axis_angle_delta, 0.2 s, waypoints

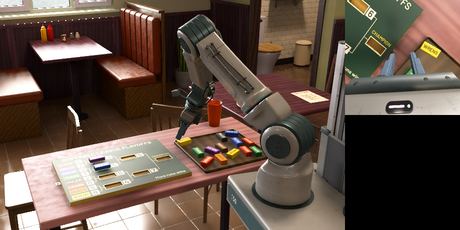R 189 -553 87, 33 -23 -92, -58 -82 -1, 34. Base. Camera 594 856 748, -24 -90 -37, -97 26 -1

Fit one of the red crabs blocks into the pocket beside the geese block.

position: -5.5 0.1 -0.1; rotation: -0.06 0.06 -1.00 8.0
base: 0.0 0.0 0.0
